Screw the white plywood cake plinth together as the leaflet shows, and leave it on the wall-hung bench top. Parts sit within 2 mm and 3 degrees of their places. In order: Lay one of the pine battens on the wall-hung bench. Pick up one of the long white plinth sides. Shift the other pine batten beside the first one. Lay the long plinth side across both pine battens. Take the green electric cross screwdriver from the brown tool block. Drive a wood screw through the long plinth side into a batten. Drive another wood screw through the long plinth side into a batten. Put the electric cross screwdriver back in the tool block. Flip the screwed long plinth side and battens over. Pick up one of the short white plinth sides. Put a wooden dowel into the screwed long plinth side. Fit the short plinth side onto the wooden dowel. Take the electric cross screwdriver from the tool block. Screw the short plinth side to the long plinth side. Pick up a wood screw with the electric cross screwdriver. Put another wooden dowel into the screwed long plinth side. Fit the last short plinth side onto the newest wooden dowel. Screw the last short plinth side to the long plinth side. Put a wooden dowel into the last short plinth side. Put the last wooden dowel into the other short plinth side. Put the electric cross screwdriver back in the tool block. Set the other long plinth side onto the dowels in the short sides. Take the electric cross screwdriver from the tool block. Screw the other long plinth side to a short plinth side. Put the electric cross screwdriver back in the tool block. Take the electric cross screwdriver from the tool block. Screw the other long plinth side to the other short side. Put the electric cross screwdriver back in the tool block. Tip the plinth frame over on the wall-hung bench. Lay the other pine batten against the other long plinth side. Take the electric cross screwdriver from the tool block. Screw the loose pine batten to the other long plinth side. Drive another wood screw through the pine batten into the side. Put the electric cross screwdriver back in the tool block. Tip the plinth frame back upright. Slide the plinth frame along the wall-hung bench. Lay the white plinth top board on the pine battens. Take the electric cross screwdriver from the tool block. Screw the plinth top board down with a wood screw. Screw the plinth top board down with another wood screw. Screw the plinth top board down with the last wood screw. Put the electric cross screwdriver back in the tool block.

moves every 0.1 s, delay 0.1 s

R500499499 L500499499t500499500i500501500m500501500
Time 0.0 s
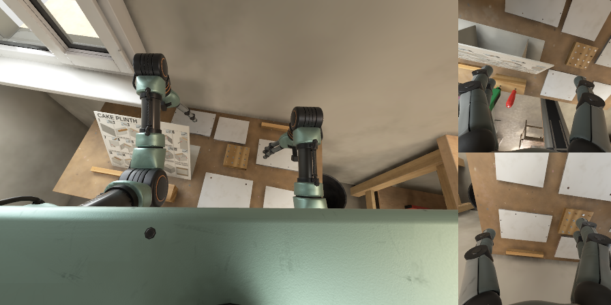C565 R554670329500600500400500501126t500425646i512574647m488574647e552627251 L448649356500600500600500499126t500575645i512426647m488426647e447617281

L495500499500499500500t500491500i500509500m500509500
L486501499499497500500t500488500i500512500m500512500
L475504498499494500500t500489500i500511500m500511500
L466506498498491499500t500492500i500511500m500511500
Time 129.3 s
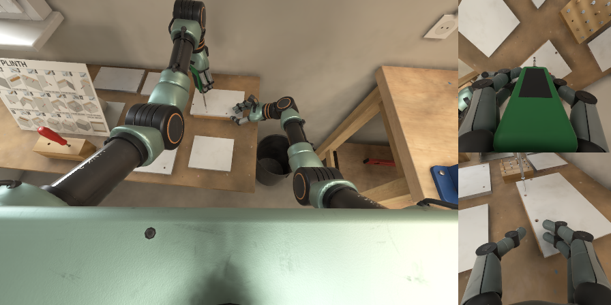C565 R506671377423554532538500592026t500478646i512521646m488521647e554616281 L473634384498600499436499577035t500526645i512474646m488475646e460588307

L500503499
L500503499
L500503498
L499502498
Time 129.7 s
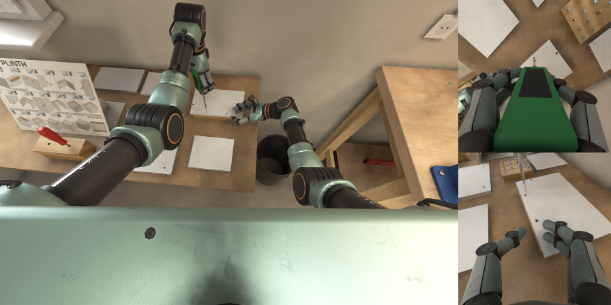C565 R506671377423554532538500592026t500478646i512521646m488521647e554616281 L473636384498600499436500577035t500526645i512474646m488475646e460588307

L499502498
L500503499
L500503499
L500502499
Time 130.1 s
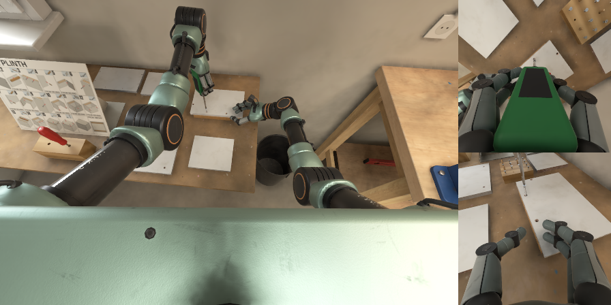C565 R506671377423554532538500592026t500478646i512521646m488521647e554616281 L473639385498600499436499577035t500526645i512474646m488475646e460588306

L500502498
L500502498
L499502498
L499502498
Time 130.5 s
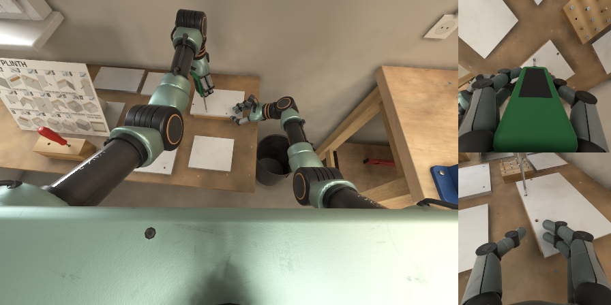C565 R506671377423554532538500592026t500478646i512521646m488521647e554616281 L474640385498600499436500577035t500526645i512474646m488475646e460588306

L500503498
L500503498
L500498499
hold
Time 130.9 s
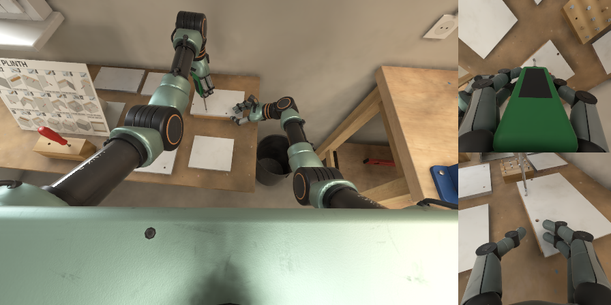C565 R506670377423554532538500592026t500478646i512521646m488521647e554616282 L473641385498600500436499577035t500526645i512474646m488475646e460589307

hold
hold
hold
L499498498
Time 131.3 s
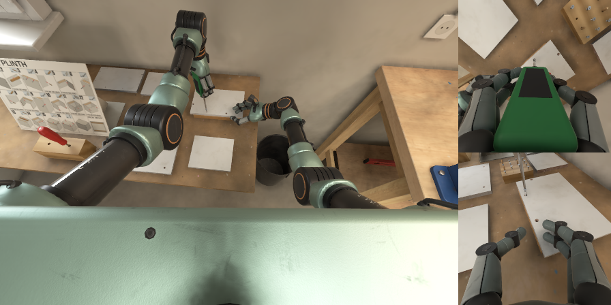C565 R506670377423554532538500592026t500478646i512521646m488521647e554616281 L473641385498600499436500577035t500526645i512474646m488475646e460588307

hold
R500501499
R500503499
R500505499
